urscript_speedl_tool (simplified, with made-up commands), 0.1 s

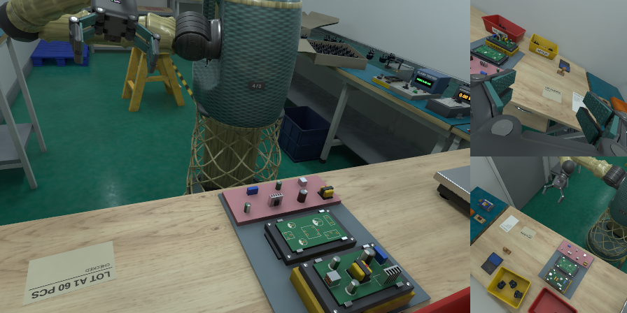R -193 164 525, 29 48 -83, -89 -18 -41, 112. Camera 441, 6 56 83, 99 -11 0

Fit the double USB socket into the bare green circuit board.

speedl(in_tool([0.035, -0.093, 0.066, 0.07, -0.17, 0.06]), a=5)
rq_move(0)
